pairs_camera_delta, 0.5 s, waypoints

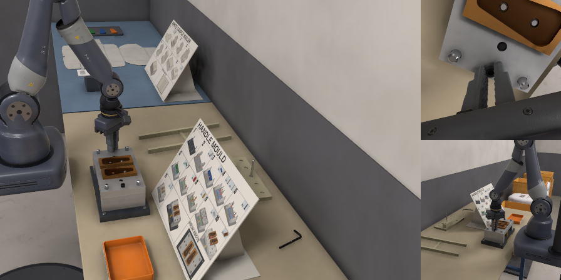R -323 23 1505, -8 86 50, -50 40 -77, 11. Base. Camera 899, 7 -87 -49

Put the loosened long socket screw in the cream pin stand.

position x=+1 y=+0 z=+0 rotation rx=+4.7 ry=-54.8 rz=-31.8 grip=-11 | base forward=+0 left=+0 turn_left=+0.0
